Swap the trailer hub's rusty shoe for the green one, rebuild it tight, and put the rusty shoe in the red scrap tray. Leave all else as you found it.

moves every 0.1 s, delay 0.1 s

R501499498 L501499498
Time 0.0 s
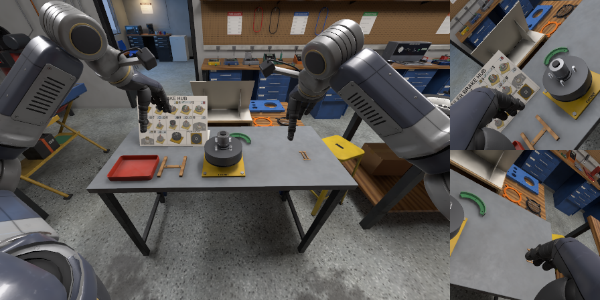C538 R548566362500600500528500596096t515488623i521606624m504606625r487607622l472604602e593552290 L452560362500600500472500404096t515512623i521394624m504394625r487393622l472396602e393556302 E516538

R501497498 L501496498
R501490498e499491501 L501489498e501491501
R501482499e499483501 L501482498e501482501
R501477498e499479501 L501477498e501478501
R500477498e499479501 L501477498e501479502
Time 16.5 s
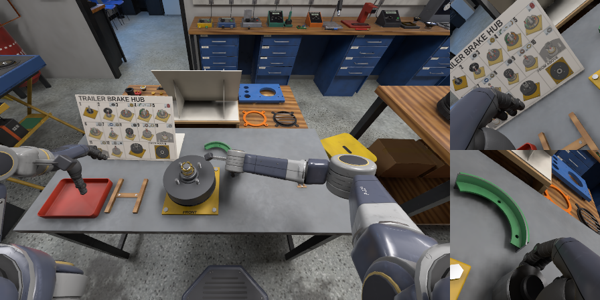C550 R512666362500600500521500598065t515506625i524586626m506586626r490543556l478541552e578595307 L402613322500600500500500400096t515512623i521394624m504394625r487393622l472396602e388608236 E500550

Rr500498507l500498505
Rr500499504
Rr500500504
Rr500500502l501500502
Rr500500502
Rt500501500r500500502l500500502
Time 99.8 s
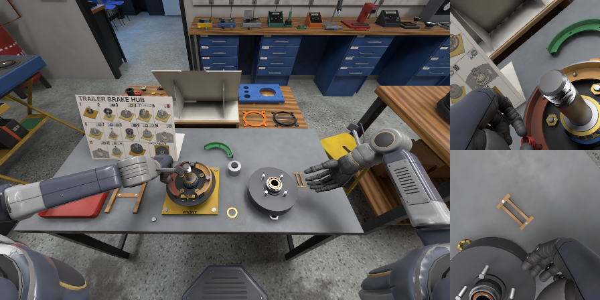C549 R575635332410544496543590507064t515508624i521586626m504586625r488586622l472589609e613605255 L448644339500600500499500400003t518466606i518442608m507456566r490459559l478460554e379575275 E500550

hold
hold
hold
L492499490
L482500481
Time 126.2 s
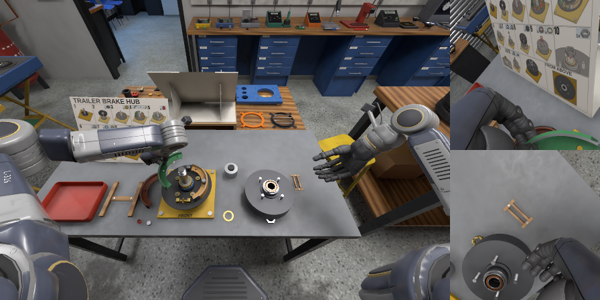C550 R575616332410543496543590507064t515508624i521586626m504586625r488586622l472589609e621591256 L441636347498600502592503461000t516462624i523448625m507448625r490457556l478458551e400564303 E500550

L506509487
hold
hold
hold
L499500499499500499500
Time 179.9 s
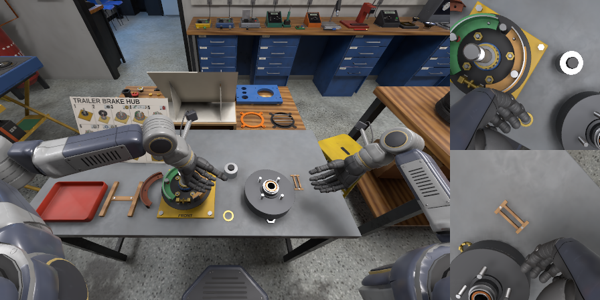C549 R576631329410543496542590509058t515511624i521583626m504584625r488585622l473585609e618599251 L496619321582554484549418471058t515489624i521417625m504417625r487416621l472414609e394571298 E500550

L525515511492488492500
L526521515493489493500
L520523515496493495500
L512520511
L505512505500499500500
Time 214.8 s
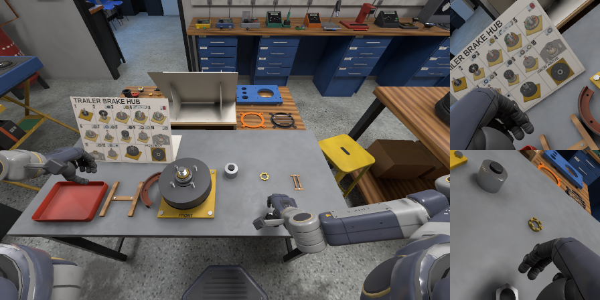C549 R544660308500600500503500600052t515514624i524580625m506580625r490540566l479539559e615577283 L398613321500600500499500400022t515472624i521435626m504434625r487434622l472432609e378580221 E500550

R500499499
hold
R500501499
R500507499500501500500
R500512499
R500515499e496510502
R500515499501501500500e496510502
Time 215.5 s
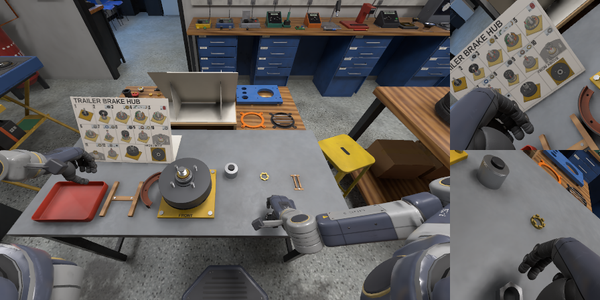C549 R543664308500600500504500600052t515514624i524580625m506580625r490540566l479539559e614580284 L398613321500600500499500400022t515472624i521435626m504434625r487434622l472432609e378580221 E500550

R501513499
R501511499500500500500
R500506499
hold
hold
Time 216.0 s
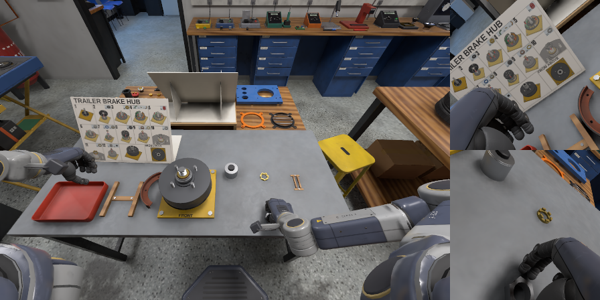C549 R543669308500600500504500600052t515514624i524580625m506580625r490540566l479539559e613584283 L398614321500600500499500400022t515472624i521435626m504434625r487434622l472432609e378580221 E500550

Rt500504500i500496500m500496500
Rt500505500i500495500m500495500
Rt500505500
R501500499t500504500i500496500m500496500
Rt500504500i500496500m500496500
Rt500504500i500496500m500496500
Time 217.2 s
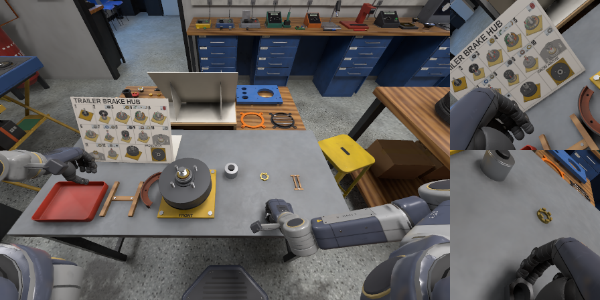C549 R544669308500600500504500600034t515522625i524570625m506570625r490540566l479539559e613584283 L398614321500600500499500400022t515472624i521435626m504434625r487434622l472432609e378580221 E500550

R500499499t501513497i499494499m500494498l501500497
R500493499r500500497
R500485499t501513497i500493499m500493498r500500497l501501498
R501479499l500500498
R501477499r500500497l500500498e503485502
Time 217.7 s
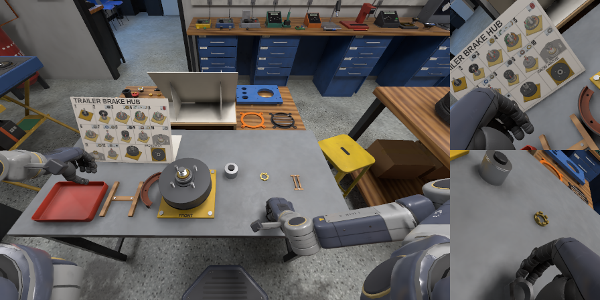C549 R543664308500600500505500600031t515524624i524570626m507570625r491540561l479540555e614581283 L398614321500600500499500400022t515472624i521435626m504434625r487434622l472432609e378580221 E500550

R501485499r500500497l500500498
R500495499
R500499499i499493498r500501498l500501498
hold
R499498500
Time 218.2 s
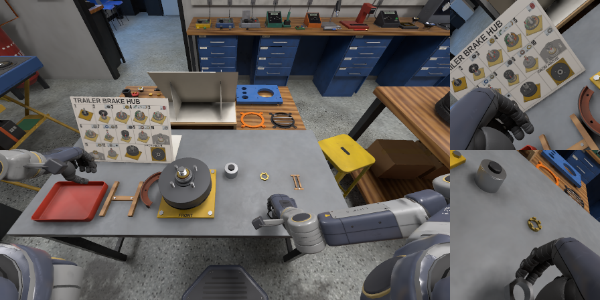C549 R544659307500600500504500600031t515524624i524569625m507570625r491540558l479540552e615578284 L398613321500600500499500400022t515472624i521435626m504434625r487434622l472432609e378579221 E500550

R492493502500496500500m499493498r499501499l500501499
R483487505500492500500
R473480508500488500500e486487523
R466475511500485500500r500501499e483483527
R463472512500484500500e480480527
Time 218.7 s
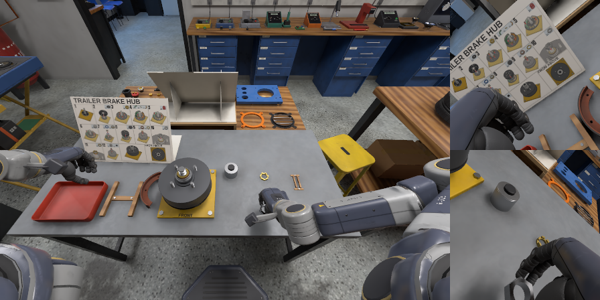C549 R534653311500600500490500599031t515523624i524569625m506569625r490541557l478541551e611575290 L398613321500600500499500400022t515472624i521435626m504434625r487434622l472432609e378580221 E500550

R462471512501483500500e478477526
R462471512501483500500e477475524
R463472512500483501500e478473520 Le499500501
R462471512500483501500
R462471512500483500500
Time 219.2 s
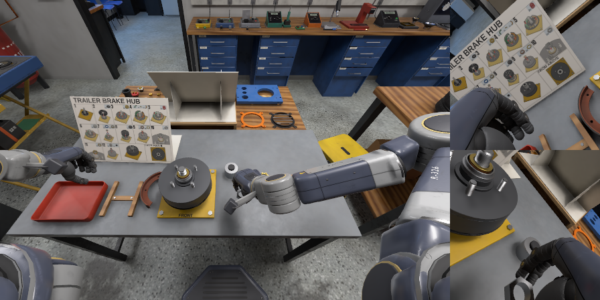C549 R513637318500600500458500591031t515523624i524569625m506569625r490542556l478541551e599561304 L398613321500600500499500400022t515472624i521435626m504434625r487434622l472432609e378579221 E500550

R463471512500483500500e476473512
R463471512500483501500e478474509
R462474512500483501500e477480508
R460477513500483501500e475487509
R459482514501484501500e472492510
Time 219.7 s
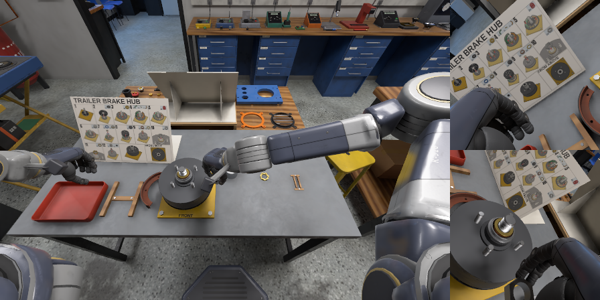C549 R491622326501600500431501572031t515523624i524569625m506569625r490542556l478541551e586547310 L398613321500600500499500400022t515472624i521435626m504434625r487434622l472432609e379579221 E500550

R458488514501484501500e470499511
R457494514500483500500e469507512
R458498514500484500500e467514512
R468503511500488501500e474516509
R480506506501492501500
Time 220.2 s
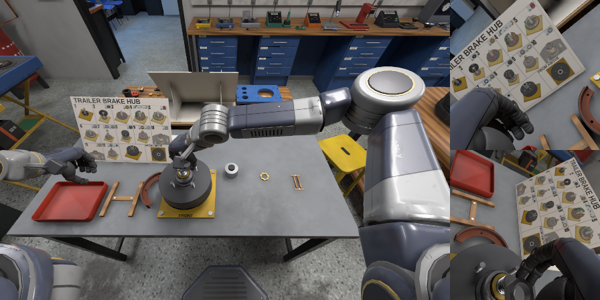C549 R467618334500600500412501548031t515523624i524569625m506569625r490542556l478541551e568548317 L398614321500600500499500400022t515472624i521435626m504434625r487434622l472432609e379579221 E500550

R492504502501496501500
hold
R502499499
hold
R501501499t501516496i499492498m500492497r500501500
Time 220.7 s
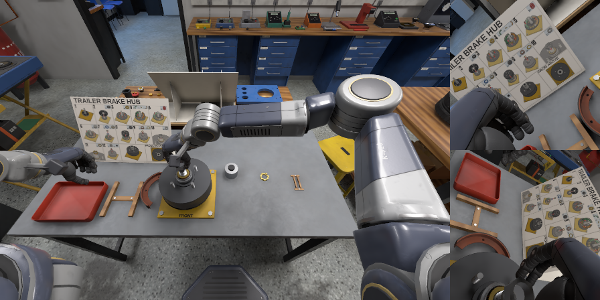C549 R463619336500600500410500543031t515523624i524569625m506569625r490542556l478541551e564552318 L398614321500600500499500400022t515472624i521435626m504434625r487434622l472432609e379579221 E500550

R501507499t501524493i498488497m500488495
R501513499t502525492m500487495
R502514499t502526492i499487496
R502512498i499487497
R501511498e496505501
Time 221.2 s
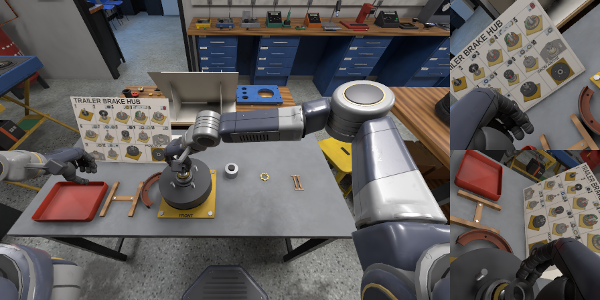C549 R463626335500600500410500543030t515524624i524569625m507569625r490543556l478541551e563556319 L398614321500600500499500400022t515472624i521435626m504434625r487434622l472432609e379579220 E500550

R501510499500502500500e495505501
R501507499500514499500e497512501
R501502498500528500500e493521502
R502500499500535500500
R502501499500538500500
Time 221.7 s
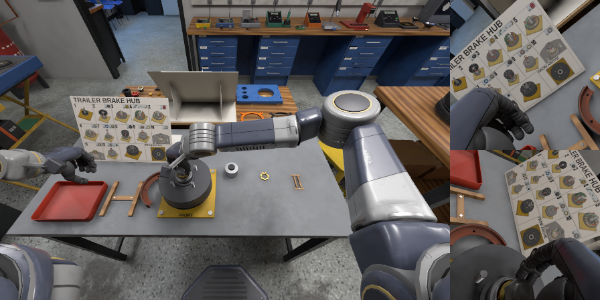C549 R463628336500600500426500567030t514524624i524568625m507569625r490543556l478541551e561561319 L398613321500600500499500400022t515472624i521435626m504434625r487434622l472432609e379580221 E500550

R501501499501540500500
R501500499501540499500e463502500
R501500499500540499500
R501501499500540500500t504523494i498489497m499488496r500500499e461506495
R502501499500528500500t502511498i499495499m499494499
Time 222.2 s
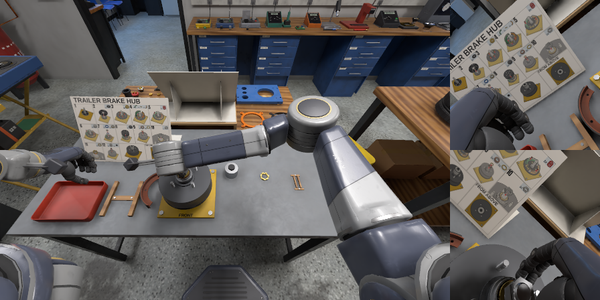C549 R463628336499600500499500600030t513524624i524568625m507569625r490543556l478541551e541564319 L398613321500600500499500400022t515472624i521435626m504434625r487434622l472432609e379579221 E500550

R502500498500511499500t501500500i500501500m500501500r500500501
Rt500499500i501502500m500502500r500500501
Rt500497500i500503500m501503500
R501500499500500500500t500496500i500503500m500503500
R501500499t501491500i500509500m500509500r500499502l500499502
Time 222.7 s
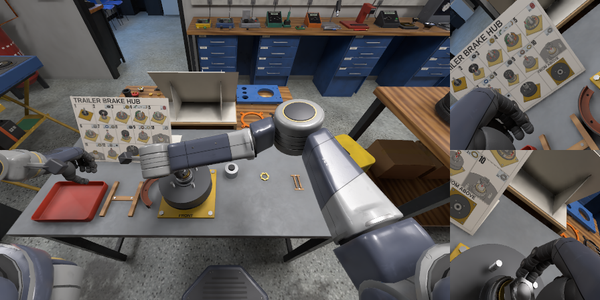C549 R463628335500600500509500600036t514521624i524571625m507572625r490543557l478541551e538564318 L398613321500600500499500400022t515472624i521435626m504434625r487434622l472432609e379579221 E500550

Rt501485500i500515500m500515500r500500504l500498505
Rt501488500m500512500r500499504l500499504
hold
Rm499502500r499500502l500500502
Rr500500502
Rr500500502
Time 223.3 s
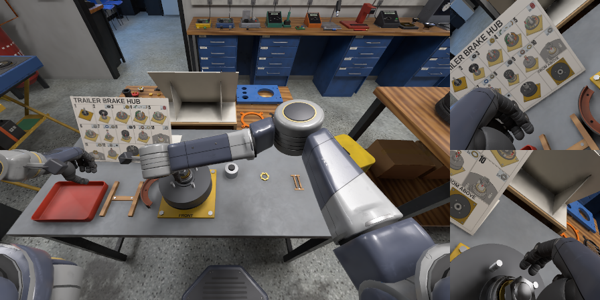C549 R463629336500600500509500600066t515506624i524587626m506587625r490541563l478540557e538565318 L398613321500600500499500400022t515472624i521435626m504434625r487434622l472432609e379579221 E500550

Rr500500502l501500502
Rr500500502
hold
Rr500499501l500500501
Rr500499501l500499501
R508502502496500501500
R517506507490500501500
R518505513486500502500
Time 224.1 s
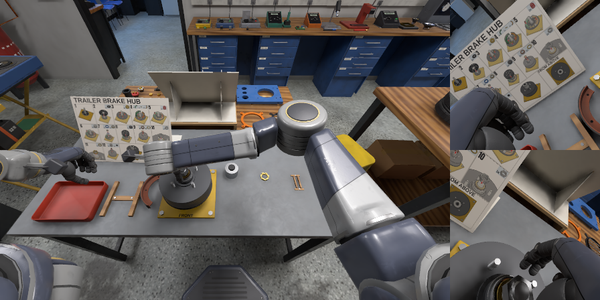C549 R466629336500600496509504599066t515506624i524587625m506587625r490540566l479539560e540565319 L398613321500600500499500400022t515472624i521435626m504434625r487434622l472432609e379579221 E500550

R514502517486500502500e517501502
R505500513491500501500e505500500
R496499508497500500500e495501500
R489500500e486500499
R484499494
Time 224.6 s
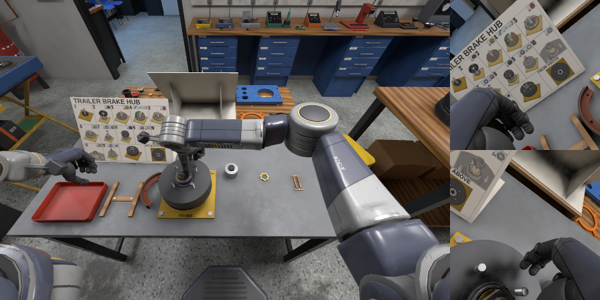C549 R468630342498598479509521597068t512505624i524587625m506587625r490540566l479539560e546566319 L398613321500600500499500400022t515472624i521435626m504434625r487434622l472432609e379578220 E500550

R481497497t505502501
R481498506t508503501
R488499515t508506501
R498500521t506509501
R509500519t502511500
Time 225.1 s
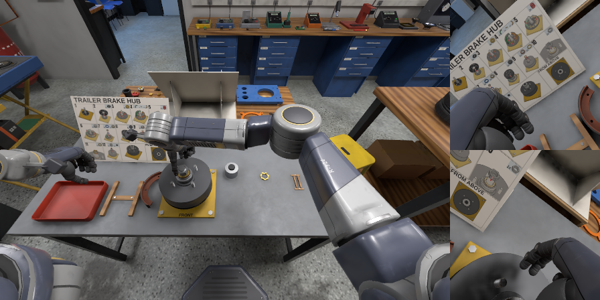C549 R460630345498598479509521597072t519500624i524587625m506587625r490540566l479539560e537567318 L398613321500600500499500400022t515472624i521435626m504434625r487434622l472432609e379579221 E500550

R519499514t498511500
R523499504t494508500e519498503
R523500492t491502500e520498503
R515500482t489496500e512499502
R505501476t491492500e503499501
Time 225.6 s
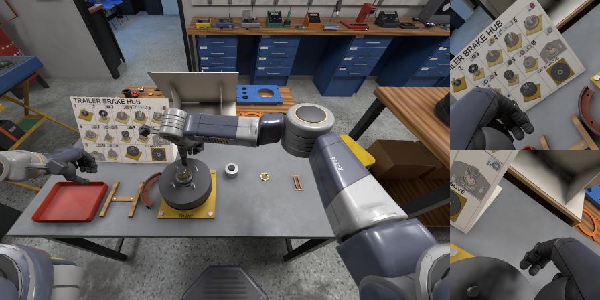C550 R468631348498598479510521597055t519518624i524587625m506587625r490540566l479539560e544567318 L398614321500600500499500400022t515472624i521435626m504434625r487434622l472432609e379579220 E500550

R493500478t495489500e494501499
R483500484t500487500e484501498
R479499494t504489500
R479499504t510493500
R487498515t511500501
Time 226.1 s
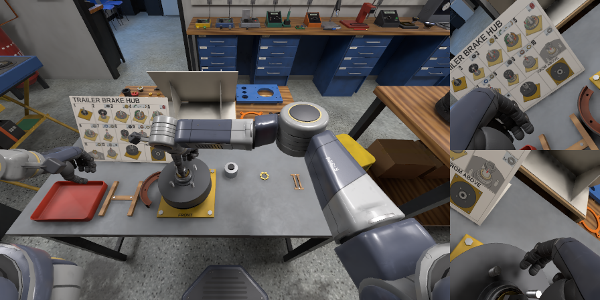C549 R461630342498598479508521597073t508499623i524587625m506587625r490540566l479539560e538566319 L398612321500600500499500400022t515472624i521435626m504434625r487434622l472432609e378579221 E500550

R498499522t510504501
R509499520t504506501
R519499514t500508500
R524500504t495509500
R524500493t492507501
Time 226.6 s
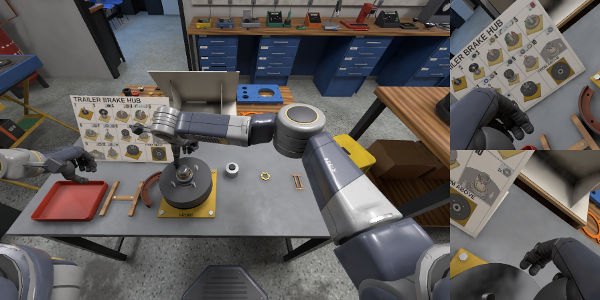C550 R464630350497598479510521597068t530504624i524587625m506587625r490540566l479539560e540567318 L398613321500600500499500400022t515472624i521435626m504434625r487434622l472432609e379579221 E500550

R518501483t487500501e513498502
R508501475t488492501e504497501
R494502474t486486500
R482501480t492483500
R477499492t499486499
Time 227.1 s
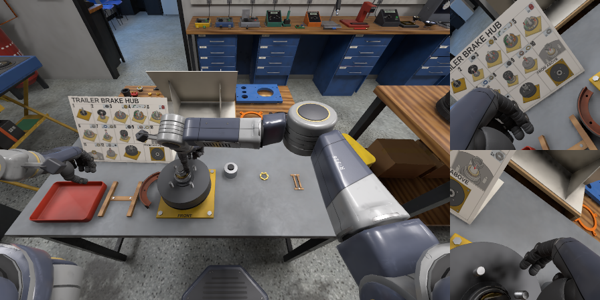C550 R466631342498598479509521597060t507512624i524587625m506587625r490540566l479539560e544566319 L398612321500600500499500400022t515472624i521435626m504434625r487434622l472432609e378579220 E500550

R479499505t506491500
R488500515t509498500
R498500521t509503501
R510500520t506507501
R519499515t500509501e514497502
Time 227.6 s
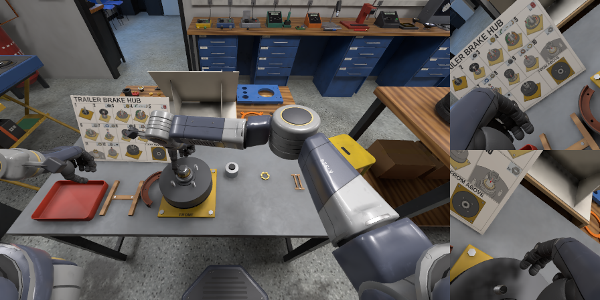C549 R461631348498598479509521597076t522497624i524587625m506587625r490540566l479539560e538568318 L398613321500600500499500400022t515472624i521435626m504434625r487434622l472432609e379579221 E500550

R524500505t494511500e519497503
R525501494t491510500e521500503
R520502484t485505500e517502502
R510501476t483494501e508501501
R496502474t483487501e495502499
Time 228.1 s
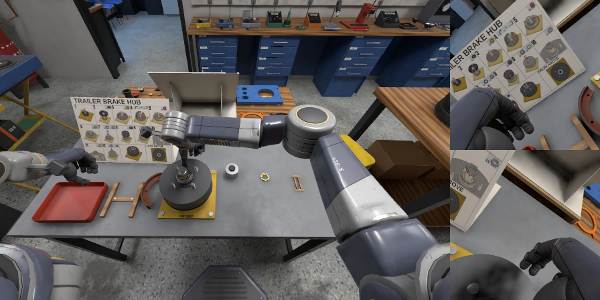C550 R469632346497598479511521597051t521521623i524587625m506587625r490540566l479539560e545568318 L398614321500600500499500400022t515472624i521435626m504434625r487434622l472432609e379579219 E500550

R483501479t490483500e483501498
R477500492t496485500e479500497
R478499505t504489500e480502496
R487499515t508496501e486501497
R498500521t511503501e492498499
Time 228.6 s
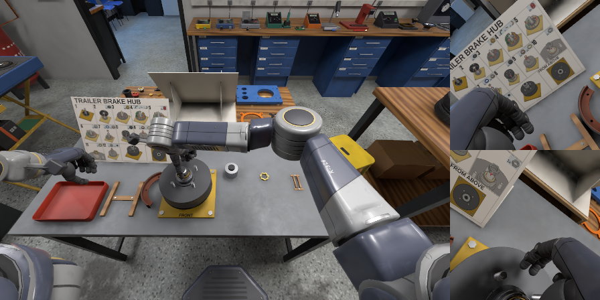C549 R460633343498598479509521597075t504497623i524587625m506587625r490540566l479539560e539569319 L398614321500600500499500400022t515472624i521435626m504434625r487434622l472432609e379580221 E500550

R510499521t508508501e503499501
R519499517t501511501
R524500507t494511500
R526500494t491510501
R521501483t486505500
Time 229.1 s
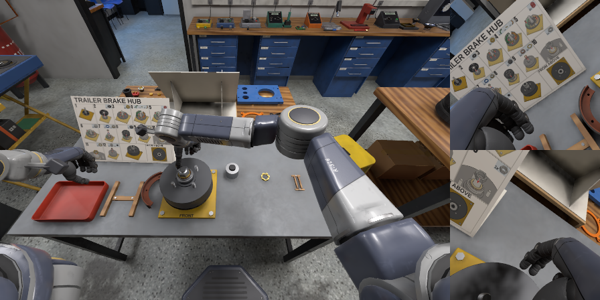C550 R466632349497598479510521597062t531510624i524587625m506587625r490540566l479539560e542568318 L399614321500600500499500400022t515472624i521435626m504434625r487434622l472432609e380579220 E500550

R509501475t484494500
R494501475t486488500
R482500481t492485500e483498498
R478500493t498487500
R479500505t505491500
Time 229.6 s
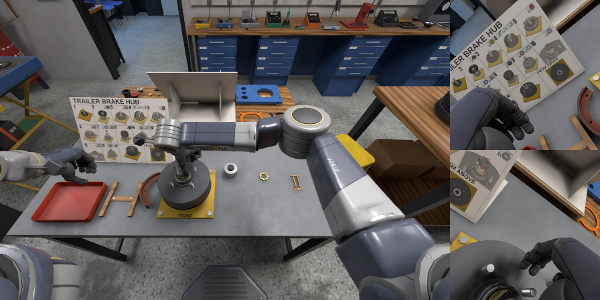C549 R464633341498598479509521597065t503507623i524587625m506587625r490540566l479539560e542568319 L397613321500600500499500400022t515472624i521435626m504434625r487434622l472432609e378579220 E500550

R487499514t509497501
R497498522t512503502
R510499522t508507501
R520500516t501510501
R524500505t495512500e518497504
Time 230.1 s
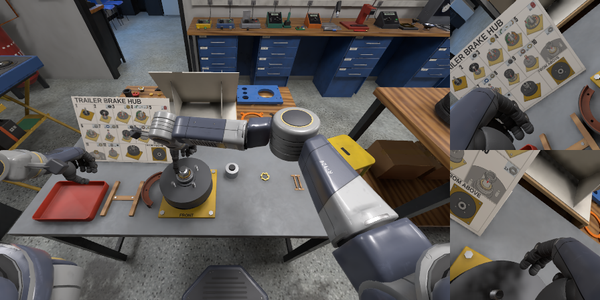C549 R462633349497598479509521597075t524497624i524587625m506587625r490540566l479539560e538569318 L398614321500600500499500400022t515472624i521435626m504434625r487434622l472432609e380579221 E500550

R525500494t492511501
R520501484t485506500
R510501476t483495501
R496501474t483488500
R483501478t489483500
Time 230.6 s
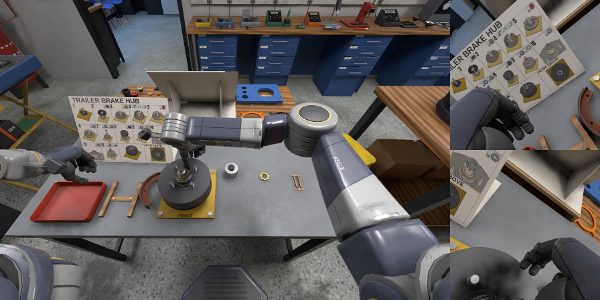C550 R469631345497598479511521597049t515523623i524587625m506587625r490540566l479539560e545567318 L398612320499600500499500400022t515472624i521435626m504434625r487434622l472432609e378579220 E500550

R477501480504499500500t495478500
R481499485510500499500t506491501i500499500m500498500
R490496484513500499500t514504502m500499500e487491498
R504493485514500499500t509516500i500496500m500496499r500500499l500501499
R509493490510500500500t506501501i500499500m500499500l500500499
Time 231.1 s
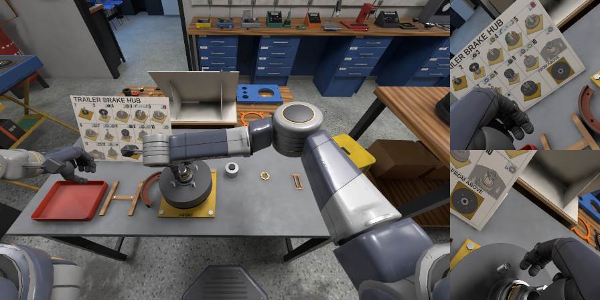C549 R462631337499600494509506599063t511509624i524586625m506586625r490540566l479539560e538566318 L398613321500600500499500400022t515472624i521435626m504434625r487434622l472432609e379579221 E500550

Rt503503500i500498500m500497500r500500501l501500500
R503499498t501497500i500498500
Rr500500501l500500501
Rt500501500m500498500
R500500499500485499500t500505500i500498500
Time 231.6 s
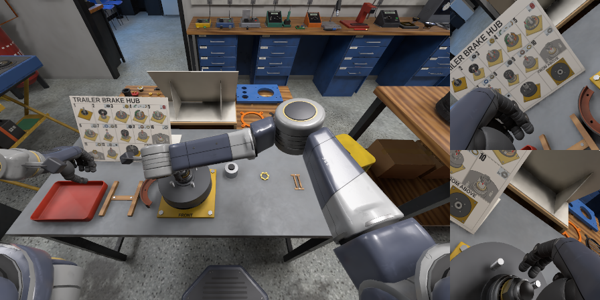C549 R463629336499600500509500600056t515512624i524583626m506583625r490540566l479539560e538564318 L398612321500600500499500400022t515472624i521435626m504434625r487434622l472432609e379579221 E500550

R501500499500464499500t500501500i500499500e533494505
R502499499500452500500i500498500m500499500
R503499498500450501500m500499500e545496502
R501499498500465501500
R499499498500486500500
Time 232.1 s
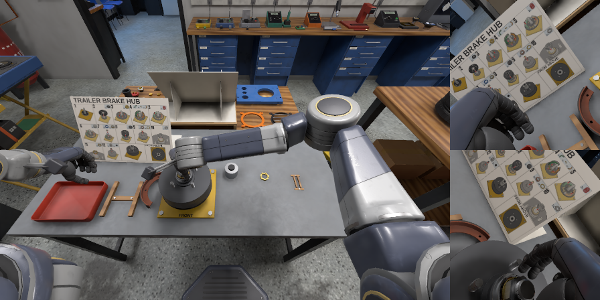C549 R463630335500600500439500579052t515513624i524580626m506581625r490540566l478539560e556563320 L398613321500600500499500400022t515472624i521435626m504434625r487434622l472432609e378579221 E500550

hold
hold
Rt500502500i500498500m500498500
Rt500505500i500495500m500495500
Ri500495500m500495500
